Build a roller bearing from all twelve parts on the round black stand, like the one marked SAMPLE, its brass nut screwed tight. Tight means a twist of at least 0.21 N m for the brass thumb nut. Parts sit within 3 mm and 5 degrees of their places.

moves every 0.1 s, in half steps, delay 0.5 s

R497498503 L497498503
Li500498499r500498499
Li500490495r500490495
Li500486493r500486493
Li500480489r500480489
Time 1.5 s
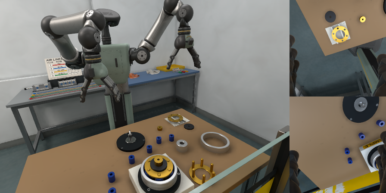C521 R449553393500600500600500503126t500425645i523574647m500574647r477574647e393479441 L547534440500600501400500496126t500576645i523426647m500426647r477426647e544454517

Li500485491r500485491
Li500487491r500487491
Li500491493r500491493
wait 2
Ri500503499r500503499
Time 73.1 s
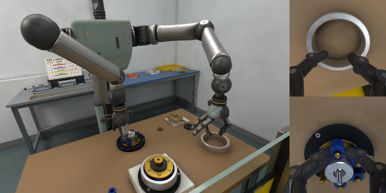C521 R466612404500600500457500590019t500480644i523589640m500517646r477589640e423489369 L576607397500600500600500493029t500524645i523398629m500477647r477398629e576493460

Rm500500499
Rt500499500m500501500
Rt500498500
Rt500496500m500502500
hold
Rt500496501
Rt500496501
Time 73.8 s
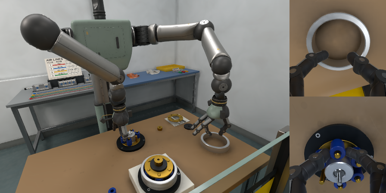C521 R466612404500600500457500590022t500479644i523589640m500519646r477589640e423489369 L576607397500600500600500493029t500524645i523398629m500477647r477398629e576493459

R500494500t500496501
R500474500t500496501
R500450496t500495501m500503500
R497442463t500491500i500506496m500506500r500506496e471448494
R497446426t500495500i500507495m500506500r500507495e455448489
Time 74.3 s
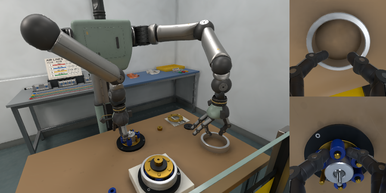C521 R466612404500600500457500590025t500478644i523589640m500521646r477589640e423489369 L576607397500600500600500493029t500524645i523398629m500477647r477398629e576493460

R496466392t500498500e445462485
R496488373i500506495r500506495e453486486
R500500367i500505496r500505496e460506486
R499502365e464524486
R498508368i500504497r500504497e475532489
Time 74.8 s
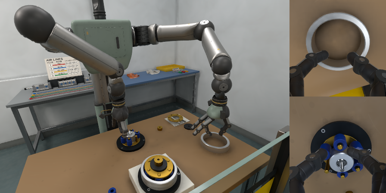C521 R466602398500600500457500590036t500471645i523591638m500525646r477591638e417480368 L576608397500600500600500493029t500524645i523398629m500477647r477398629e577493460

R497512370i500504496r500504496e492538493
R498518376i500504496r500504496e501554495
R499524390499502498500e512556498
R497536430
R498540469
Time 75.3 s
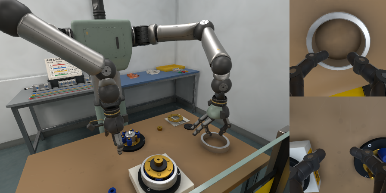C521 R465600363500600501457499590039t500471645i523598633m500527646r477598633e406481364 L576607397500600500600500493029t500524645i523398629m500477647r477398629e577493460

R499526494
hold
hold
hold
R496508500
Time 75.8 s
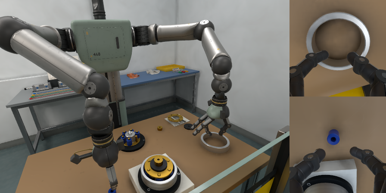C521 R465607336500600501457499590039t500471645i523598633m500527646r477598633e409493364 L576608397500600500600500493029t500524645i523398629m500477647r477398629e577493460

R495520499t500501500m500499500
R496524500t500505500m500496500
R497522502t500508500m500492500
R497514502t500510500m500490500
R497510502t500511500m500489500
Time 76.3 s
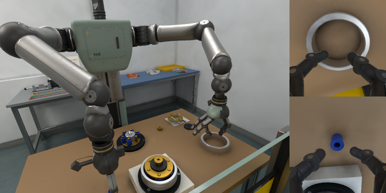C521 R465609336500600500457500590039t500471645i523598633m500527646r477598633e409495364 L576607397500600500600500493029t500524645i523398629m500477647r477398629e577493460

Rt500505499i500503497m500492498r500503497
Rt500512495i500501499m500481492r500501499
Rt500519491i500498502m500470484r500498502
Rt500521490i500496503m500469483r500496503
R497494502500498500500t500522490i500495504m500468483r500495504
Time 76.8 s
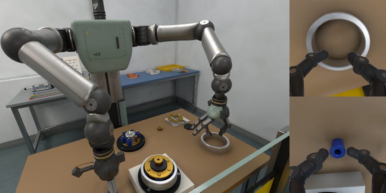C521 R465615336500600500457500590023t500478645i523598633m500519646r477598633e410498365 L576607397500600500600500493029t500524645i523398629m500477647r477398629e577493460

R500474507500494500500i500495504r500495504
R501454518499484498500t500521491i500495503r500495503
R509448552499454498500i500497502r500497502
R518452589500426500500i500497502r500497502
R524460611498412501500i500496503r500496503
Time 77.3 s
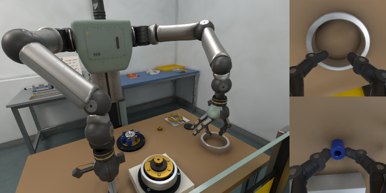C521 R464616336500600500457500590018t500481644i523594636m500517646r477594636e410498365 L576607397500600500600500493029t500524645i523398629m500477647r477398629e577493460

R526466614498410501500i500497502r500497502
R524470615501410502500i500499500r500499500
R524476615501412502500i500502499r500502499
R525482617500412500500
R526486619502410499500
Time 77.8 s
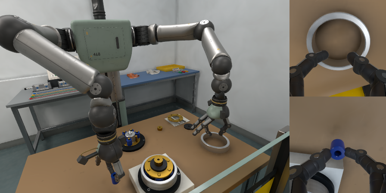C521 R468604349501600500424501565018t500481644i523589640m500517646r477589640e410485365 L576607397500600500600500493029t500524645i523398629m500477647r477398629e577493460

R524492615502412499500
R523500609500410500500
R517510582501410502500
R511520551501416502500e540514521
R504516523502448499500e514522504
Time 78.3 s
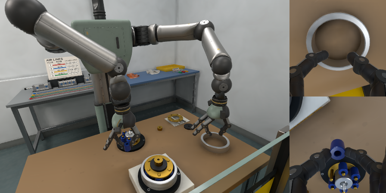C521 R477598381500600499401500486018t500481644i523586642m500517646r477586642e422476371 L576607397500600500600500493029t500524645i523398629m500477647r477398629e577493460

Re501514497
R496498500
hold
hold
hold
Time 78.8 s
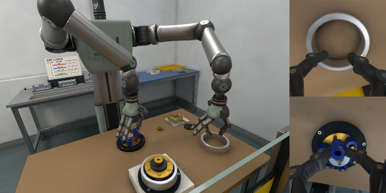C521 R482601403500600500441500419018t500481644i523587641m500517646r477587641e435476378 L576607397500600500600500493029t500524645i523398629m500477647r477398629e576493459

hold
R498498501
hold
R497498502
hold
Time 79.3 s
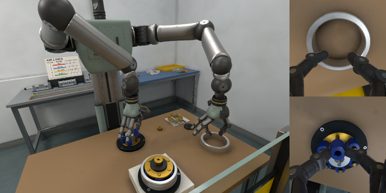C521 R482601403500600500443500418018t500481644i523587641m500517646r477587641e434476377 L576607397500600500600500493029t500524645i523398629m500477647r477398629e576493460

hold
Lt500505501m500495501
Lt500525503m500476503
Lt500552497m500451499
Lt500562487m500435486
Lt500554480m500445480
Lt500536480m500466481
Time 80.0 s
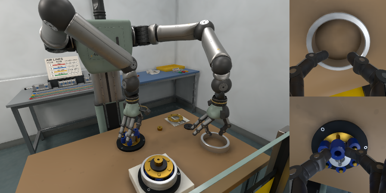C521 R482601403500600500443500418018t500481644i523587641m500517646r477587641e434476377 L576607397500600500600500493030t500525645i523398629m500477647r477398629e576493460

Lt500520486
hold
Lt500506495
hold
Lt500504496
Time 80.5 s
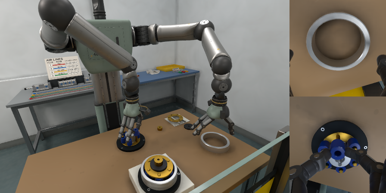C521 R482601403500600500443500418018t500481644i523587641m500517646r477587641e434476377 L576607397500600500600500493126t500588636i523398629m500407636r477398629e576493460

R498500501500498500500t500523489m500465481 Lt500498502i500504502m500504503r500504502
R497504502499494498500t500524489m500464480 L498502501t500494506i500508504m500508505r500508504
R497508502 L498504501t500490509i500510506m500511507r500510506
R496510500 L497504502t500489510i500511507m500512508r500511507
R497516499 L497502502t500488509i500511507m500511507r500511507
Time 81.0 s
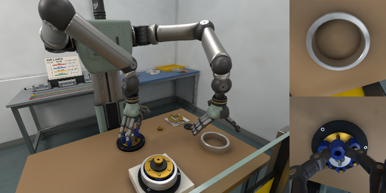C521 R482601403500600500443500418018t500481644i523587641m500517646r477587641e434476377 L576607397500600500600500493126t500600627i523398629m500399629r477398629e576493460

R498524501e506530499 L497502502t500492505i500507505r500507505
R498530501e501542495 L497504502t500492505i500505504m500506504r500505504
R498530501e494552490 L497504502t500495503i500505503m500505503r500505503
R498526501t500519492i500501499m500471486r500501499e491548489 L498504501t500498501i500502501m500501500r500502501
R498520501t500514495m500477491 L497502499t500492504i500506503m500504502r500506503
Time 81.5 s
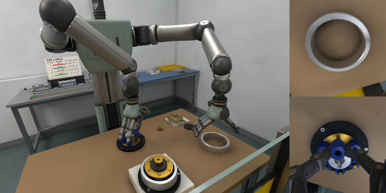C521 R482603403501600500445500416018t500481644i523587641m500517646r477587641e435478377 L576609397500600500600500493126t500592635i523410637m500411637r477410637e576493459

R498512501t500511496m500482493 L497508502t500501500i500499500m500499500r500499500
Rt500509497m500485494 L499518503t500496502i500503501m500502501r500503501
Rt500507498m500487496 L499524503t500501499i500501500m500499500r500501500
Rt500506498m500489496 L498528501t500497502i500504503m500503502r500504503
Rt500505498m500490497 L497524499t500495503i500506504m500506504r500506504
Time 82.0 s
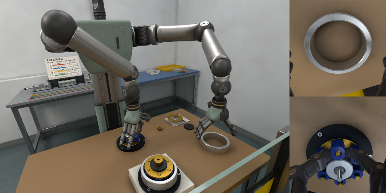C521 R482611403500600500445500416018t500481644i523586642m500517646r477586642e434489375 L576610397500600500600500493126t500583640i523418642m500419642r477418642e576494459

Rt500505499m500491498 L497514499t500491503i500510503m500510504r500510503
Rt500505499i500505497m500492498r500505497 L496506500t500489502i500512502m500512502r500512502
Ri500506496r500506496 Li500511501m500512501r500511501
Lt500499500i500505500m500505500r500505500
Rt500504499i500504497m500493498r500504497 Lt500510498i500504500m500499501r500504500
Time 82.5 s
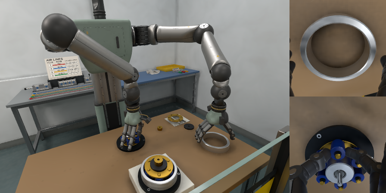C521 R482612403501600500445500416020t500481644i523584643m500518646r477584643e434489375 L576616397500600500600500493126t500580642i523421644m500420643r477421644e575498457

Ri500505497m500494498r500505497 Lt500493503i500502500m500505501r500502500
Ri500506496r500506496 Lt500479506i500508502m500512503r500508502
Rt500503499 Lt500466506i500513503m500517503r500513503
Ri500505497r500505496 L498498501t500469505i500516503m500518503r500516503
Rt500504499m500493498r500503498 Li500517502m500520503r500517502
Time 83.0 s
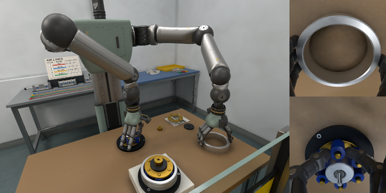C521 R482611403501600500445500416020t500480645i523587642m500518646r477587642e434489375 L576618397500600500600500493126t500577644i523436647m500431647r477436647e575499456

Rt500502499i500501500m500496499r500501500 L497486502i500518502
Rt500501500i500498501m500500501r500499500 L494464501
Rt500499500m500501500r500499501 L471448503
R497498502r500499501 L433446508
R497484502t500499500m500501499r500501500 L401454513
R496460500t500498500i500504497 L381460513
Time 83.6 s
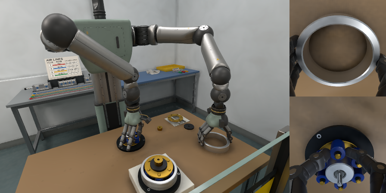C521 R482612403501600500445500416021t500480645i523593637m500518646r477591638e434489375 L576618397500600500600500493120t500570646i523436647m500433647r477437647e575498457

R485444481500504500500t500497500m500502500 L373466513
R465444446500514500500i500506496r500503498 L376470513
R449452414500522500500i500511492r500506496 L374474514
R438462392500524500500i500510493r500505496 L373474515
R434472388500526500500i500513490m500501500r500505496 L372474514
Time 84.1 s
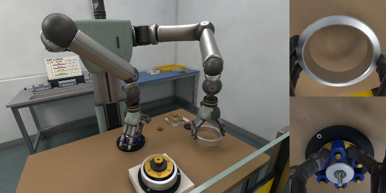C521 R482609403501600500445500416024t500479645i523586642m500520646r477591639e433486375 L561607399500600500600500493120t500571646i523437647m500433647r477437647e576493460

R433476386500526500500 L373474515
R433478384500526500500i500507494r500505496 L374476517
R434484385500526500500e418512482 L374476517e433478419
R435492390500526500500i500502498r500504497 L374478514e420478412
R436498392500526500500i500502498r500504497e442524492 L372484514e416496414
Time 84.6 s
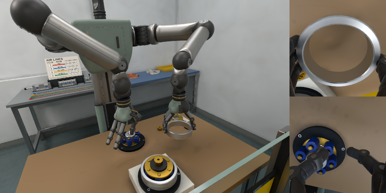C521 R471597383501600500432500426028t500476645i523593637m500522646r477593637e412476367 L527599403500600499600499493120t500571646i523437647m500433647r477437647e571493449

R447502408498524501500r500504497e457532493 L380502516e414516427
R462508439498524501500i500503497r500504496 L395520514
R480506465498520501500r500504496 L427532509501500502500
R492504486 L466542508
L493534504
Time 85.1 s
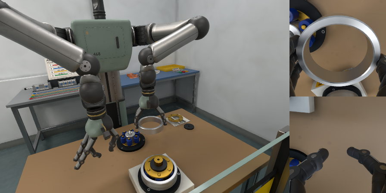C521 R453593352501600500416501445029t500476645i523600631m500523646r477596635e391478363 L493594407501600499600499493120t500571646i523437647m500433647r477437647e553490427

L504516502
hold
L499496503
Lt500472504m500521503
L499502503
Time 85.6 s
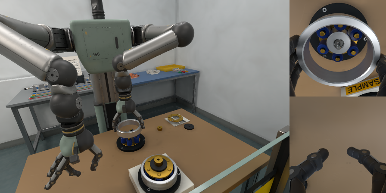C521 R445595339500600500409500459029t500476645i523600631m500523646r477602630e387481362 L473602409500600500600500493120t500571646i523437647m500433647r477437647e539499418

L500512504
L502516503
L502514503
L502516503
L499520503
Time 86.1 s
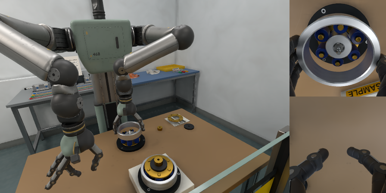C521 R445595339500600500409500459029t500476645i523600631m500523646r477602629e387481362 L473603409500600500600500493120t500571645i523437647m500433647r477437647e539499418

L499524503
L501524502
L501524502t500486503i500508501m500510502r500507501
L499518503t500501500i500500501m500500501r500500501
L499510503i500499500m500499500r500499500
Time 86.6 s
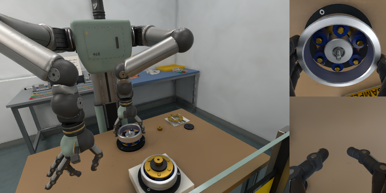C521 R445595339500600500409500459029t500476645i523600631m500523646r477602629e387481362 L473608409500600500600500493120t500571645i523437647m500434647r477438647e538503418

Lt500499500i500501500m500501500r500501500
Lt500498501i500501500r500501500
hold
Lt500497501i500501500r500501500
Lr500502500
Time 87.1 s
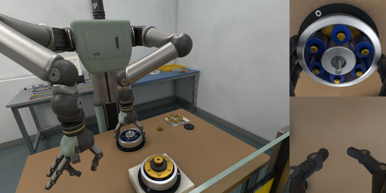C521 R445595339500600500409500459029t500476645i523600631m500523646r477602629e387481362 L473614409500600500600500493123t500573644i523436647m500432647r477436647e538508418

Lt500496501i500502500
L502498503m500502501
hold
L502498503t500496502m500503501r500503501
Li500503501
Lt500495502m500504501
Lt500497502i500501501m500501501r500501501
Lt500501501i500496501m500498501r500496501
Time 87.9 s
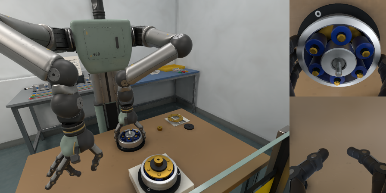C521 R445595339500600500409500459029t500476645i523600631m500523646r477602629e387481362 L474615410500600500600500493123t500573644i523436647m500432646r477436647e538508418

Lt500503501i500493501m500493500r500493501
Lt500505499i500489499m500492499r500489499
Lt500504498i500493498m500495499r500492498
Lm500499499r500496498
Lt500501499
L501498502
L501494502t500499500e498488497
L501472502e501478497
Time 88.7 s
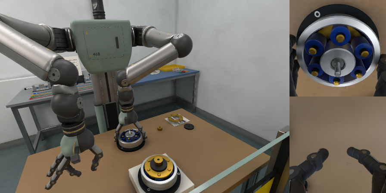C521 R445595339500600500409500459029t500476645i523600631m500523646r477602629e387481362 L474615410500600500600500493126t500577644i523425647m500423646r477425647e538507418

L504446507500498500500e510466501
L528426521500492500500e537448516
L560420540500484500500
L588438558500480500500
L607466570500478500500
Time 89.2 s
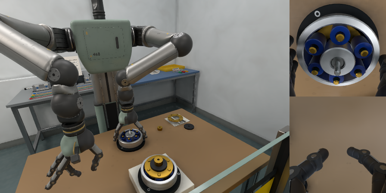C521 R445595339500600500409500459029t500476645i523600631m500523646r477602629e387481362 L474612409500600500600500493126t500577644i523425646m500424645r477424646e538505418

L615494577500478500500
L615512580502478499500e599502621
L611520582502478499500e590506637
L608520583500478500500e580506659
L605520587500478500500
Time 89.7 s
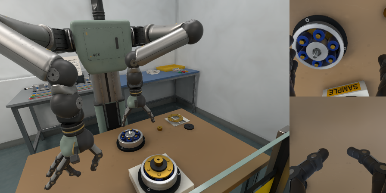C521 R445595339500600500409500459029t500476645i523600631m500523646r477602629e387482362 L491596420500600499600500507126t500577644i523424646m500424645r477424646e557494431

L605518590499478498500
L599520588499478498500
L588524581502478499500
L559534554502482499500
L526540522499488498500e491520537
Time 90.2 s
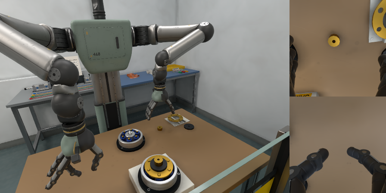C521 R445595339500600500409500459029t500476645i523600631m500523646r477602629e387481362 L522600442499600500596501528126t500577644i523424646m500424645r477424646e581495472

L507526505499492498500e497514506
hold
L500498500500500500500
L498498504
hold
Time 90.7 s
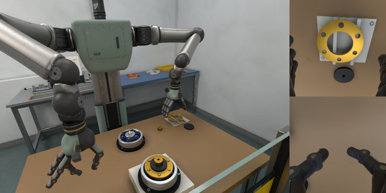C521 R446595340500600499409500459029t500476645i523600631m500523646r477602629e387482362 L541609459500600500590500544126t500577644i523424646m500424645r477424646e582499508

Li500499500
Li500495498r500496498
Lt500500501i500488494m500501501r500488494
Lt500499501i500486492r500483490
Lt500498501i500482489m500502501r500481488
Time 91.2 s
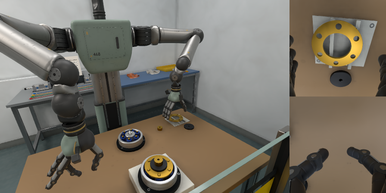C521 R446595339500600500409500459029t500476645i523600631m500523646r477602629e387482362 L542610459500600500589500545126t500577644i523424646m500424645r477424646e582499508

Li500486490r500485489
Li500490493r500490493
Li500493495r500494496
hold
Lt500498500m500502500
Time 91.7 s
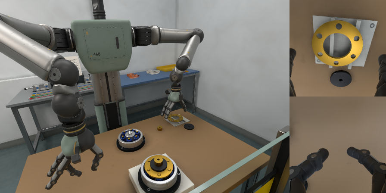C521 R446595339500600500409500459029t500476645i523600631m500523646r477602629e387482362 L542610458500600500589500545126t500577644i523409638m500425646r477408637e582499508

L497502502t500495500m500505500
L498504504t500495500m500505500
L498506504t500495500m500505500
L497506502t500496500m500505500
L495506503t500497500
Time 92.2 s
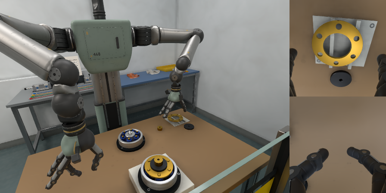C521 R446595339500600500409500459029t500476645i523600631m500523646r477602629e387482362 L542610459500600500589500545126t500575645i523399630m500427647r477398630e582499508

L495506503t500498500m500499500
L497510502t500497501i500499499m500506501r500500499
L498516501t500501500m500501500r500499499
L498520501t500498500i500498498m500504500
L498518501t500494499i500498498m500505499
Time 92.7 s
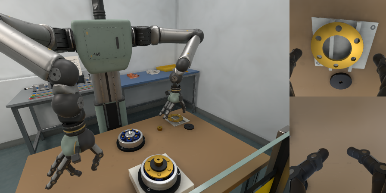C521 R446595339500600500409500459029t500476645i523600631m500523646r477602629e387482362 L541612459500600500589500545115t500568645i523399631m500435647r477398630e582500507

L498512501t500491499m500509499
L498508501t500490500m500510500e499510498
Lt500491500m500504500
Lt500493500m500498500
Lt500501501i500498498m500509501r500499499
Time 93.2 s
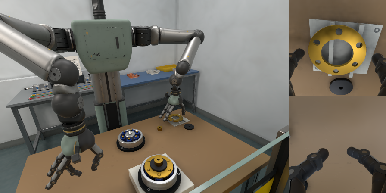C521 R446595339500600500409500459029t500476645i523600631m500523646r477602629e387482362 L541616459500600500589500545107t500565645i523400631m500440647r477399631e582501505

Lt500497501i500501501m500519500r500502501
Lt500492502i500504504m500527500r500505504
Lt500489501i500506505m500521499r500507505
Lt500483501i500507505m500522499r500505504
Li500506505r500503502
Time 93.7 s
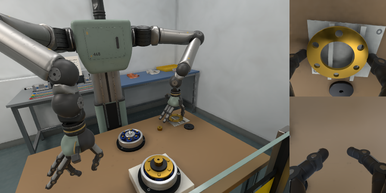C521 R446595339500600500409500459029t500476645i523600631m500523646r477602629e387482362 L541618459500600500589500545095t500557645i523400632m500444646r477399631e582503506

Li500505503
Lt500485501i500505503r500501500
L496500500i500505503r500503502
Li500506503r500505503
hold
